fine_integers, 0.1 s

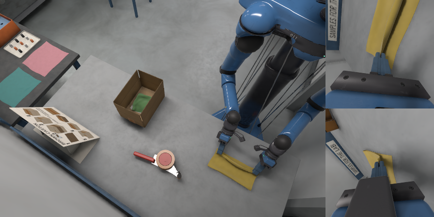R 430 -82 34, 71 13 -70, -71 12 -70, 3. L 434 133 35, 71 -12 -69, -70 -13 -70, 3. Base. Camera 820 -169 1239, -34 -26 -90, -52 85 -5
42971,-8185,3388,-16493,17619,-5525,267,43419,13336,3517,-18755,17286,-9084,266,0,0,0

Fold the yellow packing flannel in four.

42910,-8227,3374,-16492,17628,-5527,1567,43357,13392,3453,-18757,17276,-9075,1566,-2,-13,-1
